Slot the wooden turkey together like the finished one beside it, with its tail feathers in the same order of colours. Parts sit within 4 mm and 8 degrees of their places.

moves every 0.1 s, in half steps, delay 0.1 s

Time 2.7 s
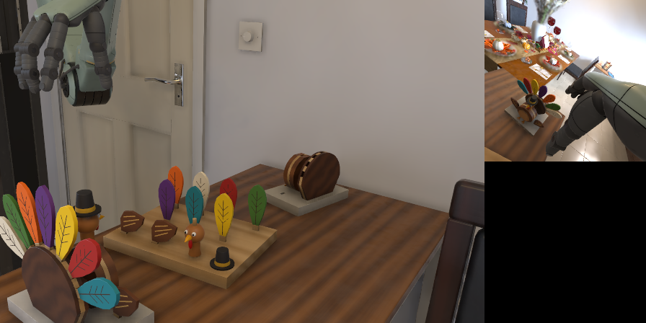C518 R439532443505599486455489411115t519487648i527625649m505626650r484626645e417547524

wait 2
Ri501500500m501500500r500488501
Ri502500500m502500500r500451492
Ri503500500m502500500r502430465
Rm502500500r503439437
Rr504471444
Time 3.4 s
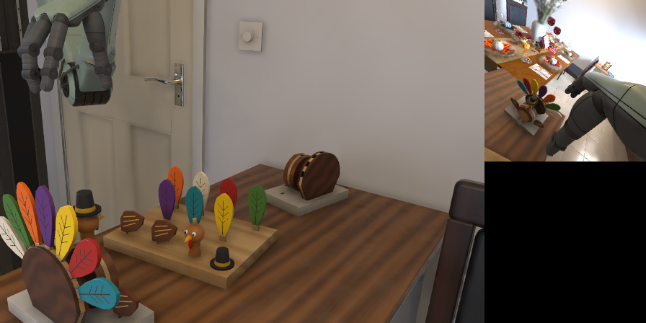C518 R438532443505599486455489411115t519487648i529625649m507626650r483578637e416547524

hold
Rr500500491
Ri500499500
R507502507500498500500t500504501i500497501m500496500
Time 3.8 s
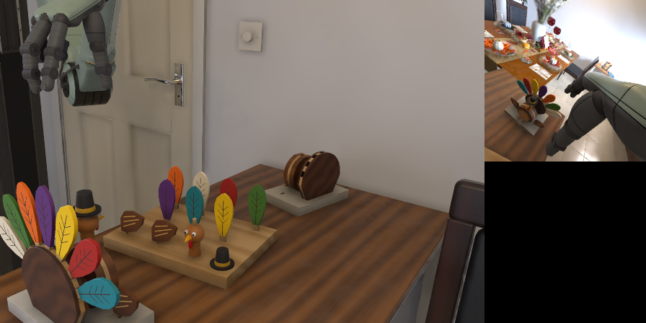C518 R438532443505599486455489411115t519487647i530625649m508626650r487549581e416547524

R519506516500494500500t500505501i500496501m500498500r500500499
R536514527500490502500t500513503i500492502m500493501r500500496
R550518540498486502500t500501500i500499500m500499500r500500499
R562522549498482502500t500498500m500499500r500500501
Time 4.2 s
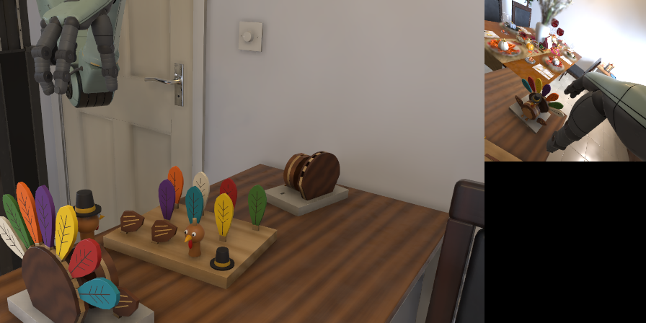C518 R443534446505599486459489409109t520493649i530620650m508622650r487549579e418548526

R573528558500478502500
R580530564500476502500
R580530564500476502500
R580528564500478500500
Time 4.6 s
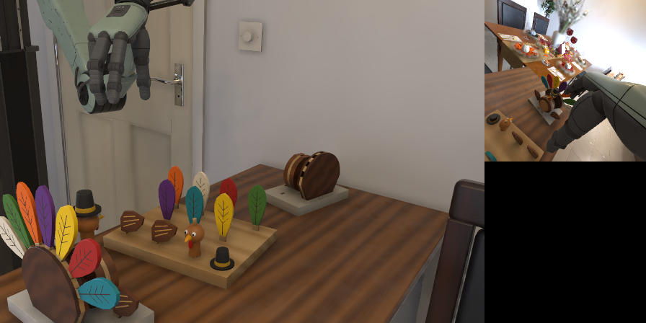C518 R458539459505599486474488404111t519491649i530621650m508621650r487549580e422554537

R580530564500478500500
R582530563500476502500
R582530563500476502500
R580530564500476500500
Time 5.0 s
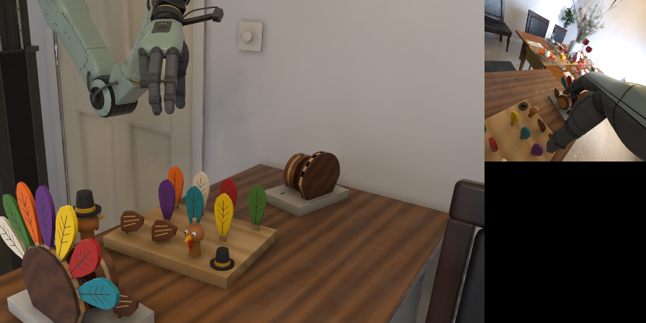C518 R476546473506599486492487401111t519491649i530621650m508621650r487549580e426558547

R580530564500476500500
R580530564500476502500
R580530564498476502500
R580530564498476500500
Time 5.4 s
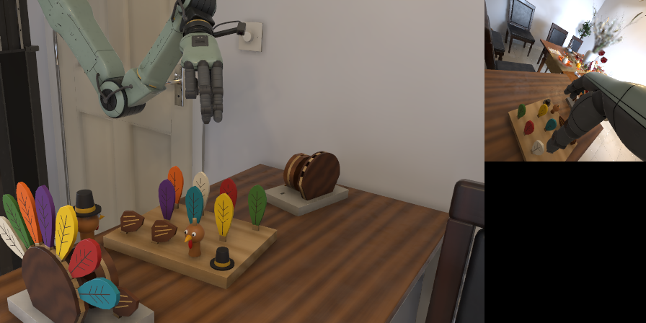C518 R494553487507599487510486401111t519491649i530621650m508621650r487549580e430560556

R580530564500476500500
R580530564500476502500
R580530564500476502500
R580530564500476500500
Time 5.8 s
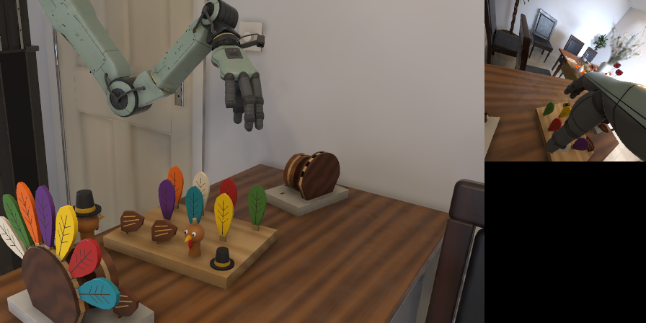C518 R512560502507599487528486405111t519491649i530621650m508621650r487549580e433561564

R580530564500476500500
R582528563500476500500
R581528561498476500500
R579530562498478500500
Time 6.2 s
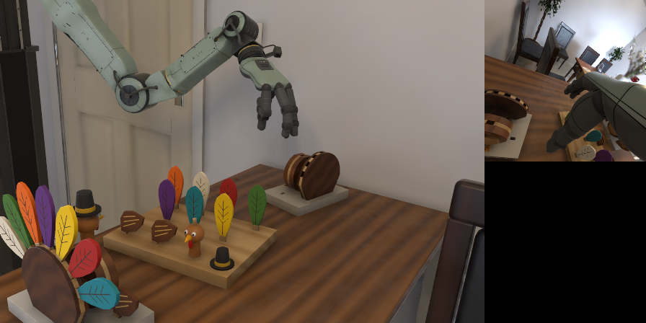C518 R530566517508599489546486412111t519491649i530621650m508621650r487549580e437559570

R577528562500478500500
R571524554500478500500
R560524545500482500500
R543522533500488498500
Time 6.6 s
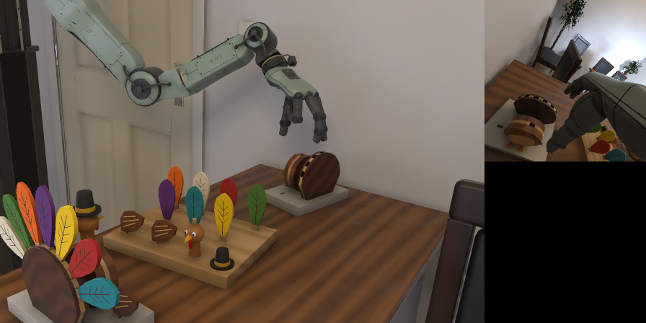C518 R547573530508599489560486421111t519491649i530621650m508621650r487549580e443555575

R524522518500492498500
R511514507
R504506502
hold
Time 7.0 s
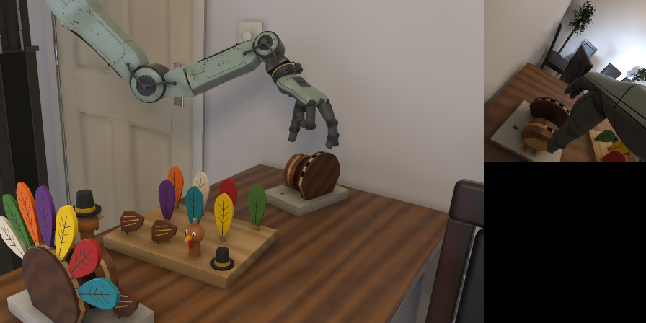C518 R553578536509599489565486425111t519491649i530621650m508621650r487549580e445553576

hold
R498514498
R498532496
R498544498
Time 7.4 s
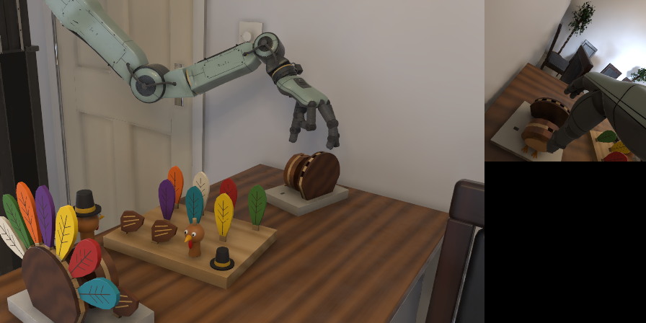C518 R553579536509599489565486425111t519491649i530621650m508621650r487549580e445554576

R500546498
R500540500
R500528500
R500516500
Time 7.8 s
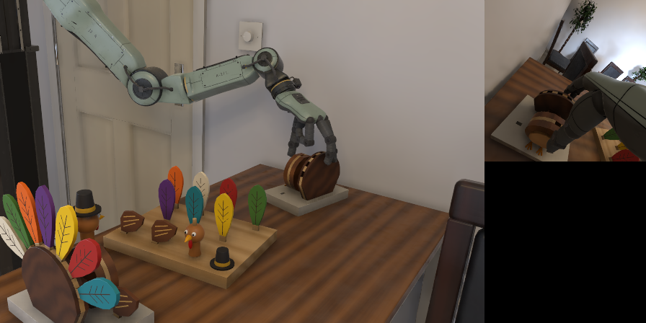C518 R553589535509599489565486425111t519491649i530621650m508621650r487549580e443556577

hold
hold
hold
Rt500504500i500497500m500497500
Rt500505500i500495500m500496500
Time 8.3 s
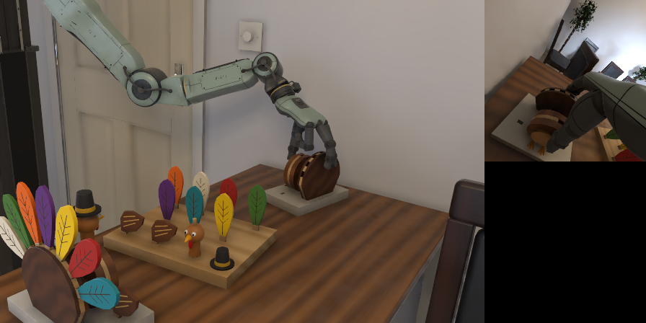C518 R553591535509599489565486425111t519491649i530621650m508621650r487549580e442556577

Rm500496500
Rt500504500i500496500m500495500
Rt500505500i500495500m500496500
Rt500501500m500495500
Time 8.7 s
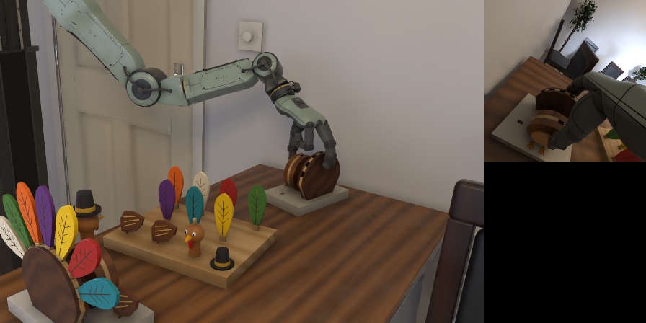C518 R553591535509599489565486425101t520496649i530616650m508617650r487549580e442556577

Rt500499500i501496500m500495500
R500500500i501495500m500495500
Rm500495500
Ri500495500m500495500
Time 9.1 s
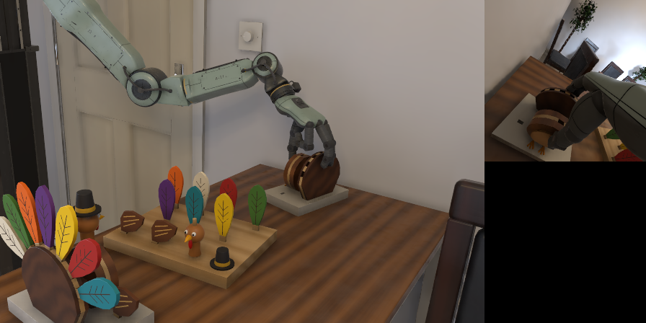C518 R553591535509599489565486425095t520496649i531610650m508611650r487549580e442556577

Ri499500500m500495500
Rt500508501i499497500m500497499r500500499
Rt501524502i499489501m500490499r500500497
Rt501540500i499481500m500483498r500500496
Rt502544498i499478499m500479497
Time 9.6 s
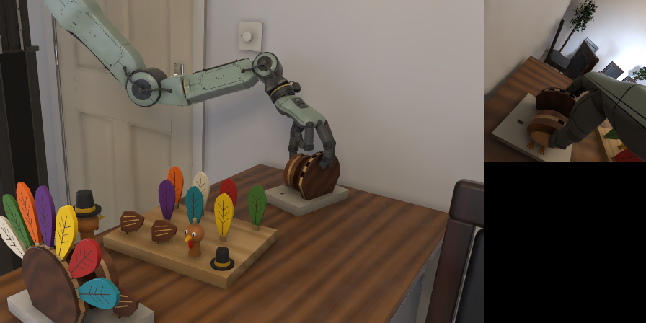C518 R553590535509599490565486425090t520499649i531607650m508607650r487549578e442556577

Ri499477499m500478497r500500497
Rt503540496r500500497
Rr500500497
Rt502539496m499479496r500500497
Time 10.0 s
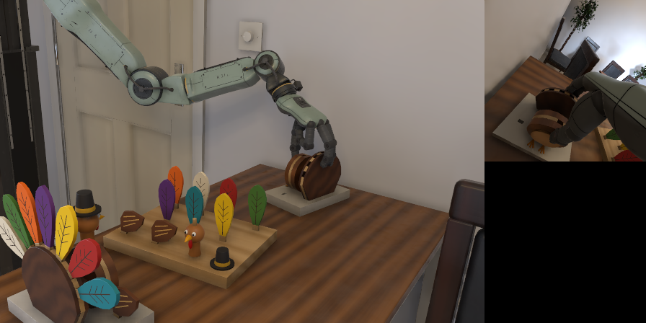C518 R554590534508599491565488425083t519504650i531607650m508607650r487549574e443555576

Rr500501497
hold
Rt502537496r500501497
hold
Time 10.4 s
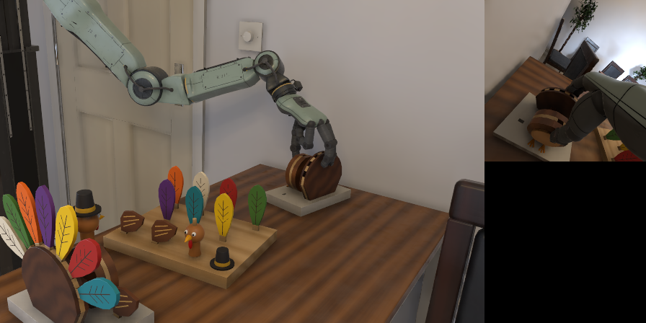C518 R554590534509599490565487425083t519505650i531608650m508608650r487550571e443555576

R491506507498496500500i498476499m500477496r500501497
R483506507498492500500
R476508506500488500500
R470508505500484500500
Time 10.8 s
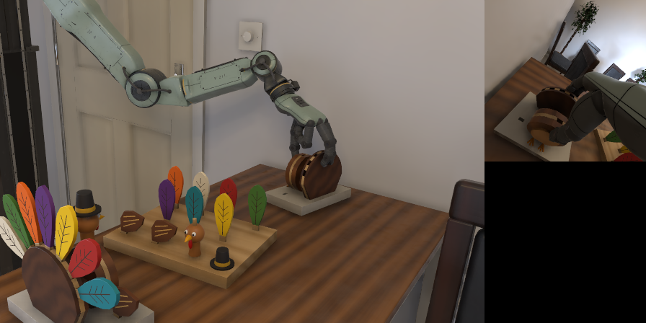C518 R553589535510599490568486428083t522506650i531609650m508608650r487551568e442557576

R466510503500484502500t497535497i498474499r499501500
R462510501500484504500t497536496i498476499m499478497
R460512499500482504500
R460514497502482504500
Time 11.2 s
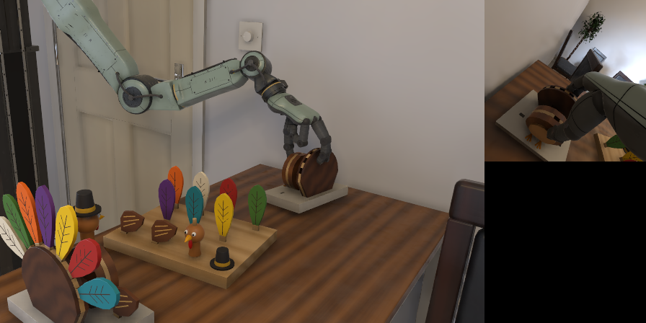C518 R549589535512599490576484437082t528508650i531611649m508608650r486552568e436561575

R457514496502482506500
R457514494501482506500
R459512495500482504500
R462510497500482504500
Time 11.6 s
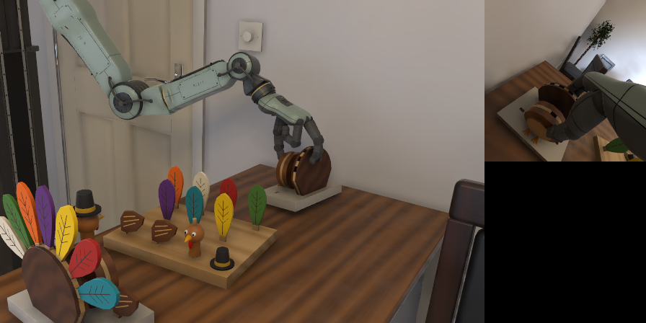C518 R543589535513599492583485447082t529509650i530613649m508608650r486552568e430565574

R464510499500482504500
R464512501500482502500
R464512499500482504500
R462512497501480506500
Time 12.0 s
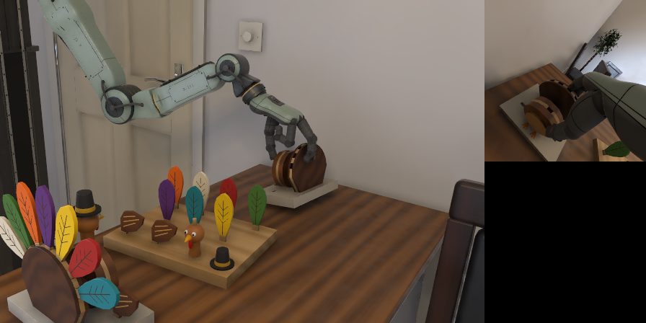C518 R538589534515599493589484457083t531509650i529614649m507608650r486552568e425568572

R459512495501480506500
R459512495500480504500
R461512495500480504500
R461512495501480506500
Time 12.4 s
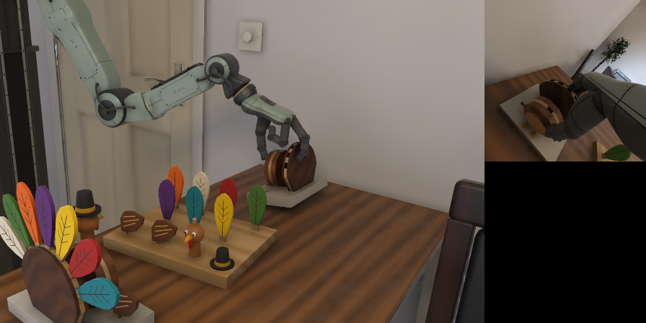C518 R533589534516599495593484468083t532509650i529614649m507608650r486552568e421570571

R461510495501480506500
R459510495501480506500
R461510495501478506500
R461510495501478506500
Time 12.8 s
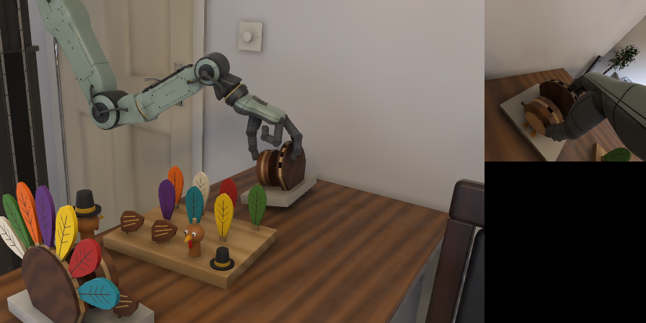C518 R528588534516599497597484480083t532510650i529615649m507608650r486552568e417572570

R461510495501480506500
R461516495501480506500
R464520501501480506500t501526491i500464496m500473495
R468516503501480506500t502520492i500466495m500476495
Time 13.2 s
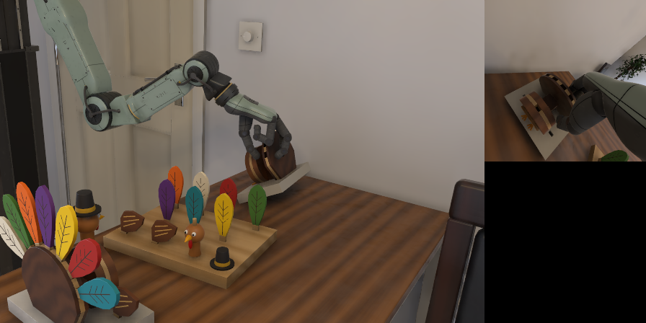C518 R522588532517599498598483493036t521540646i529600650m507592648r486552568e415573568

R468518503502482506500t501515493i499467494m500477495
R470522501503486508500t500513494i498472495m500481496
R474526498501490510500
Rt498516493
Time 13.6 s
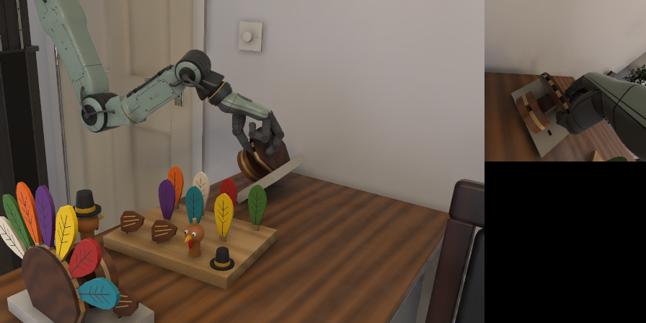C518 R519586533519598500598481504024t526544645i530592650m508583648r486552568e412573566

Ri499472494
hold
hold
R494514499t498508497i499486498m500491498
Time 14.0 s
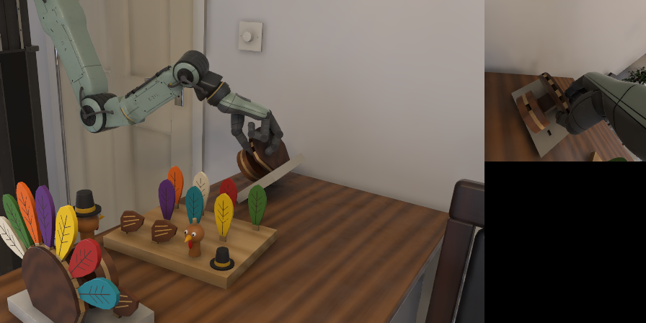C518 R519586533520598500598480505024t527544645i530592650m508583648r486552568e411574567

R500502500t499500500i499500500m500500499
R500500500t499500500i499501500m500501500
Ri500501500m500501500
R496498502t500499500i500499500m500501500
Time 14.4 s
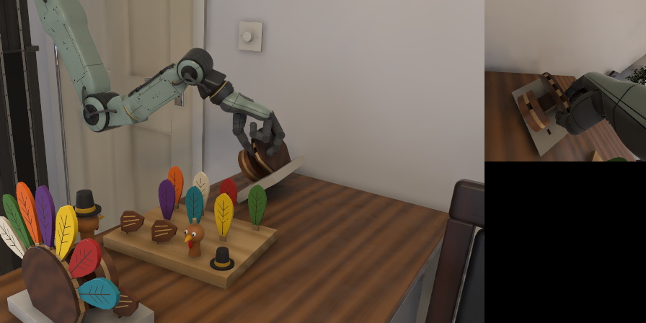C518 R519586533516599501599484505028t526543645i529595651m508586649r486552568e414573566

R498498502t500498500i500498500
R498486502t500494501i500501500m500504499r500500501
R496470502t497482503i501504499m501509500r500498505
R496454502t495477503i502507499m501514500r501497508
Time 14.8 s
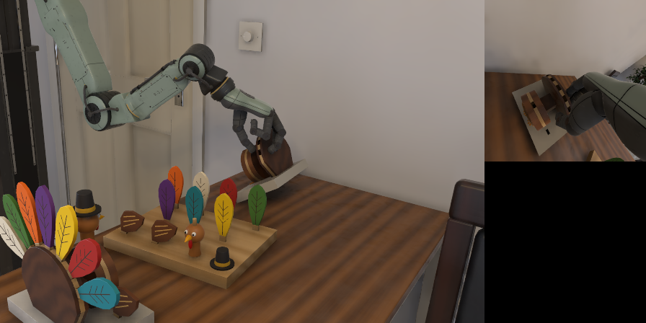C518 R519583533515599501599485505036t526540645i529601651m507589648r486552568e415572565

R496446502t495476503i502507499m501517501r501497508
R496452504t496480502i503507500m500518500r500499506
R498464504t498484500i502507500r500500504
R500480500t499486500i500508500m500508500r500500503
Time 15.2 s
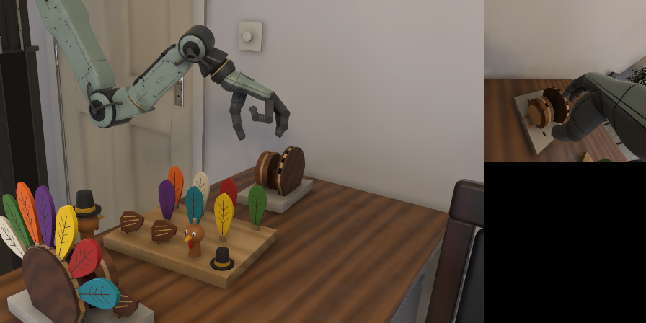C518 R518573533514599501599486505080t520512649i531612650m508610649r486548577e419569563

Rt500487500i499508501m500505501
Rt500488500i499507500m500507501
Rt500490499i500505499m500508500
Rt500494500i500502499m500505500
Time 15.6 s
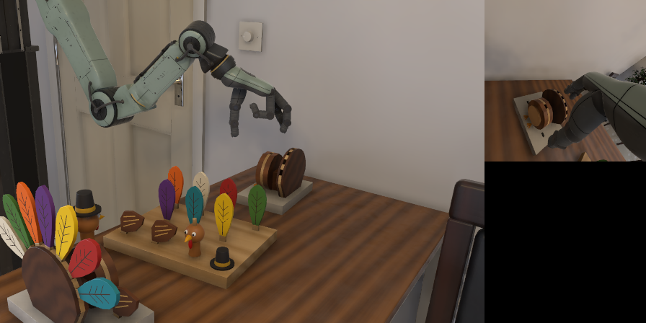C518 R519571533514599501599486506106t520495649i531622650m508619650r487548580e420568562

R502500500m500501500
R506502501500506500500t500499500i500504499
R510504503500512500500
R517506507500518500500i500502499
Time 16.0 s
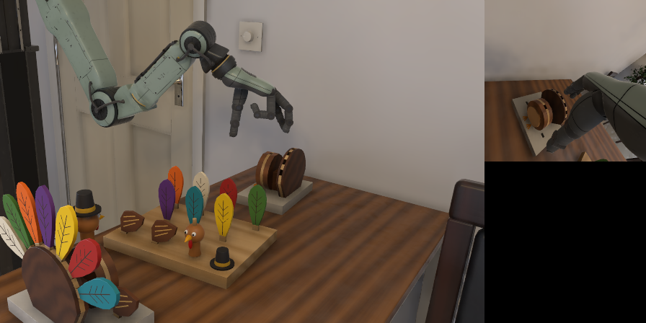C518 R519572533514599500599486502111t520491649i531622650m508622650r487548580e420568562

R523508508500524500500i500499500
R527512512500530500500
R531514511498534500500
R533514511498536500500
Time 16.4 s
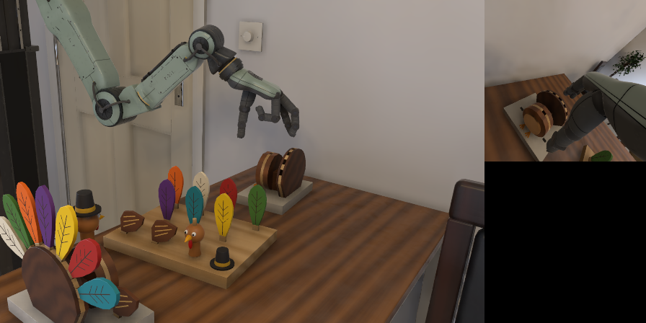C518 R525574535513599498598486483109t520491648i530617652m508622650r487548580e422569566

R535512511500536500500
R531510511500532498500
R525510510498526498500
R517508507498520500500
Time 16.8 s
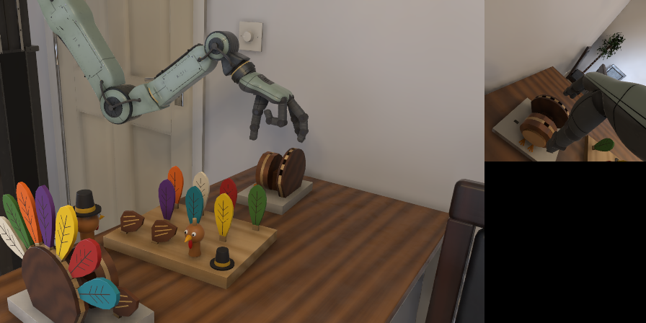C518 R532577537513599495590486458109t520491648i530617652m508622650r487548580e425568572

R512504505500514500500
hold
hold
hold
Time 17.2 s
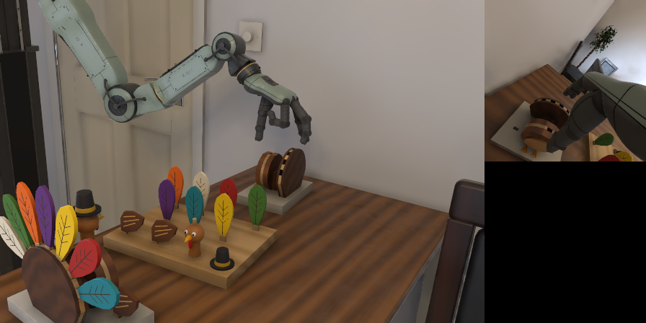C518 R534577538512599493586486451109t520491648i530617652m508622650r487548580e427567574

R500518500
R500534500
R498544500
R498548500
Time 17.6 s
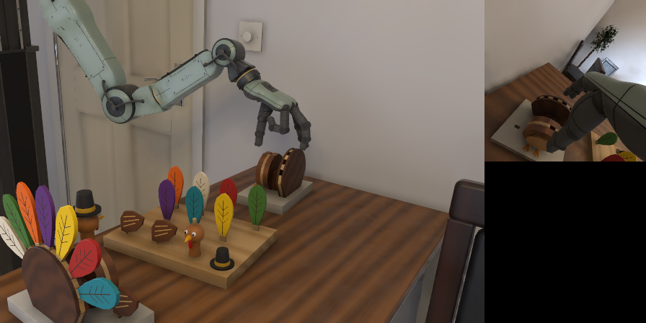C518 R534581538512599493586486451109t520491648i530617652m508622650r487548580e426568574

R500542500
R500530500
R498520500i501508497
hold
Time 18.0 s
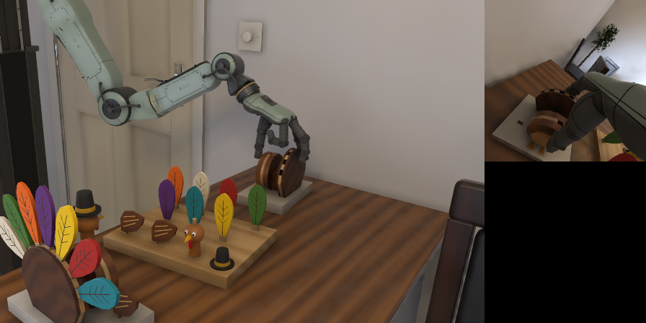C518 R534590538512599493586486451111t520491648i530620651m508622650r487548580e423570575

Ri501506497
Ri500505497
Rt500503500i500502499m500499500
Rt500506500i500501500m500495500
Rt500506500
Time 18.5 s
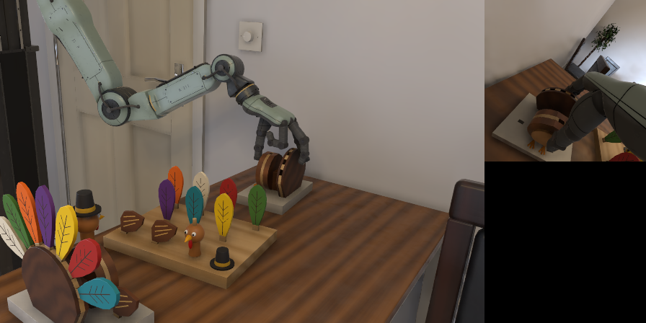C518 R534591538512599493586486451110t520493649i531623650m508621650r487548580e422570575

Rt500505500m500495500
Rt499506500m500495500
Rt499501500m500495500
Rm500495500
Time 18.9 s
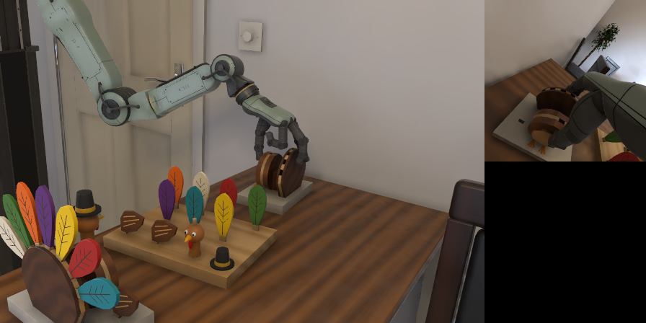C518 R534591538512599493586486451102t520498648i531624650m508614650r487548580e422570575

Rm500495500
Rm500495500
Rm500495500
Rt500509501i500497501m500497500
Rt501526501i499489503m500490499r500501497
Rt502541499i499481504m500483498r500500496
Rt502545497i499480504m499479497
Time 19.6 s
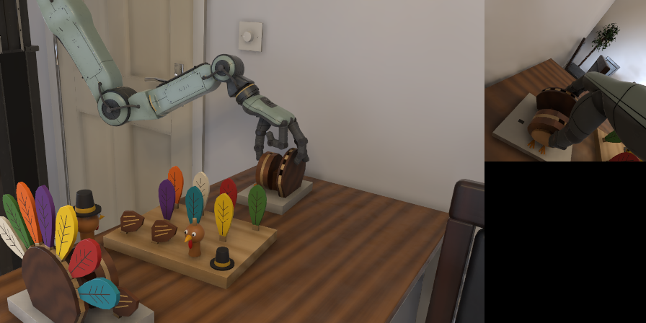C518 R534591538512599493586486451097t519499649i531622650m508609650r487548579e422570575

Rt503544496i499481503m499478496r500500497
Rt503541495i499482502r500500497
Ri499483502r500500497
Ri499486502r500501497
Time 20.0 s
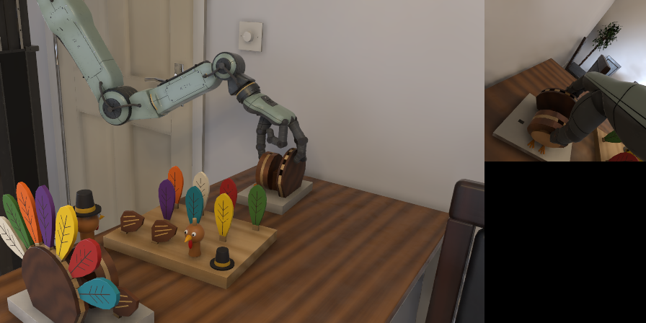C518 R534590538511599494586488451087t519505649i530614652m508608650r487549574e423570575

Rr500501497
hold
Rr500501497
hold
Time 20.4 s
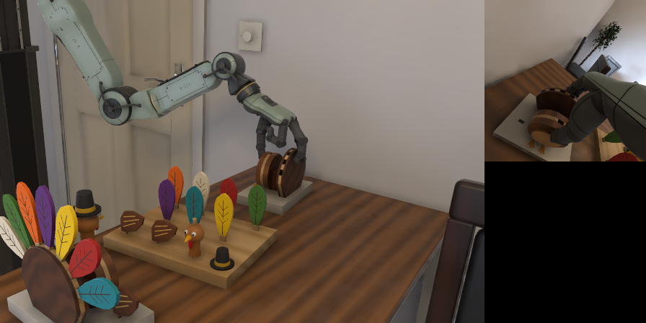C518 R534590538511599494586488451086t519505649i530614652m508608650r487550571e423570575

hold
R496506496498496496500t502541495r500501498
R492506495498492496500
R487506493498488496500
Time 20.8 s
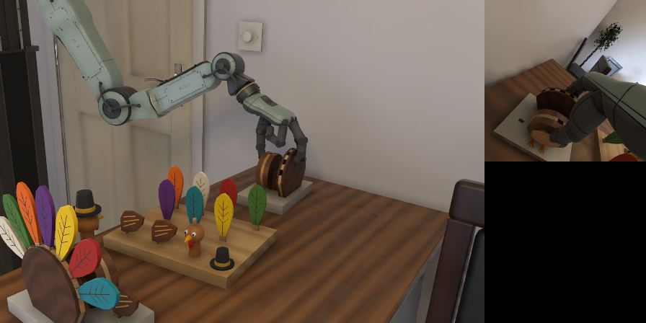C518 R534590538511599495587488453086t521506649i530615652m508608650r487551568e423570575

R483506491496484496500
R479506490496484496500t496540495i500483502m500478497
R477506488498484498500t492539495
R477506484498482498500
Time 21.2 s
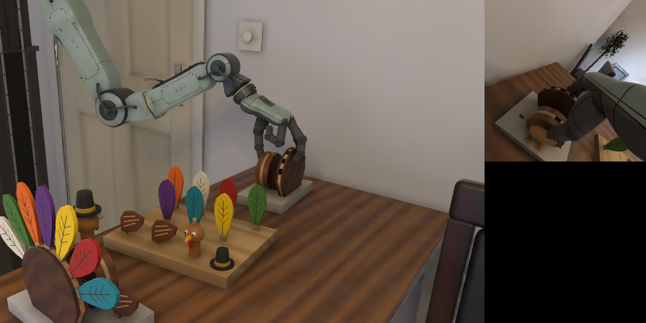C518 R532590537512599496592487462086t528508650i530617651m508608650r487551567e421571573

R477508484498482498500t495538495i499482503m500479497
R474508482498482498500
R474508482498482498500
R474508482498482500500
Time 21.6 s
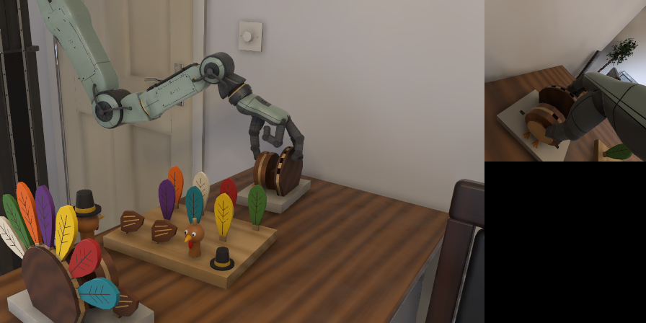C518 R530589536513599497595486474086t532509650i530620650m508608650r487551567e419571571

R472508482498482500500
R473510484498482500500
R475508484498480500500
R475508484498480500500
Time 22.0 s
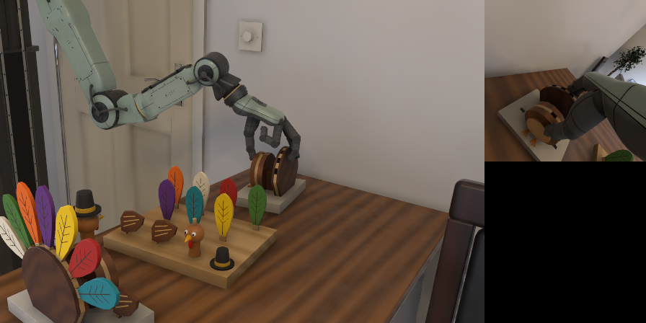C518 R527589534514599498598486485086t535509650i529622650m508608650r487551567e418571569

R474508482498480500500
R474508482498480500500
R474508482498480498500
R474508482498480498500
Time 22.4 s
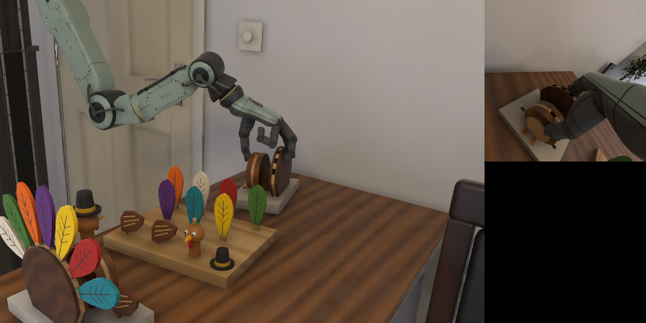C518 R524589532513599500599487497086t536509650i529622650m508607650r487551567e417571566

R476508480498480500500
R476508480500480500500
R476508480498480498500
R478508482498482498500t487537495
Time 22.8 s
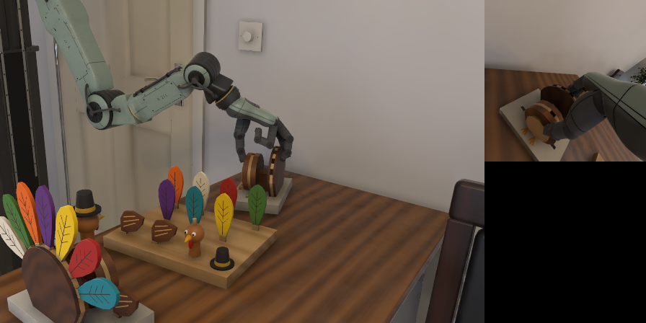C518 R521589531513599502599486508086t536509649i529622650m508607650r487551567e417571563

R481508484498484500500
R485508485
hold
hold
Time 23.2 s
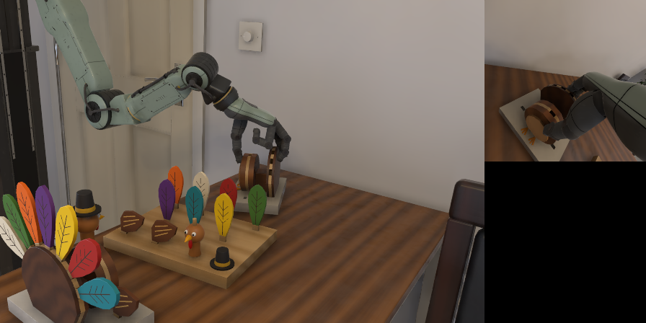C518 R520589530513599503598487515086t536509649i529622650m508607650r487551567e417570562

hold
R493506487498492498500
R495506482498488498500
R494506478500486496500
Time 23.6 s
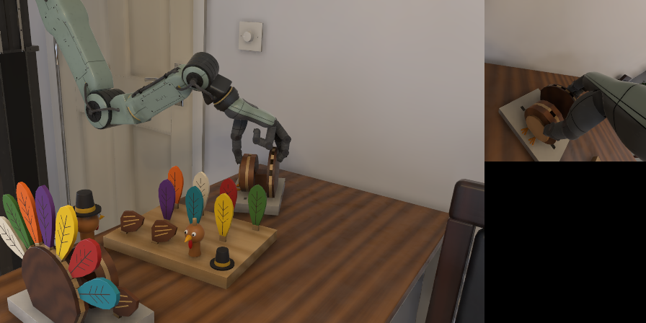C518 R520589529512599503598488517086t536509649i529622650m508607650r487551567e417569561

R496504476500484496500
R498504474498482496500
R500504474498482494500
R500502474498484494500
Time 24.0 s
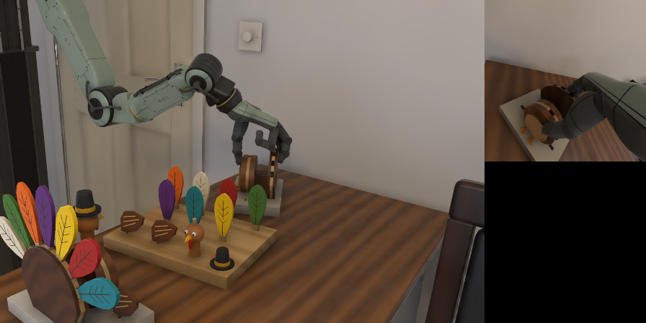C518 R520590528511599504596488526086t540509649i528622650m508606650r487551567e420567558

R498502478498488494500
R498502480
R498502482498492494500
hold
